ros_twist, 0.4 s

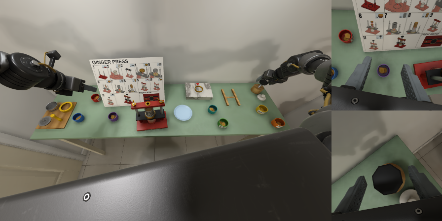R 533 -814 95, 40 -30 -87, -59 -81 0, 74. L 529 255 278, 48 -22 -85, -42 -91 0, 53. Base. Camera 117 -15 649, 51 -11 -85, -21 -98 0

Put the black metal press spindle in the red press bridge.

right_twist: {linear: {x: 0.000, y: 0.000, z: 0.000}, angular: {x: 0.00, y: 0.00, z: 0.00}}
right_gripper: {position: 0.038}
left_twist: {linear: {x: 0.000, y: 0.000, z: 0.000}, angular: {x: 0.00, y: 0.00, z: 0.00}}
left_gripper: {position: 0.053}
cmd_vel: {linear: {x: 0.000, y: 0.000}, angular: {z: 0.000}}
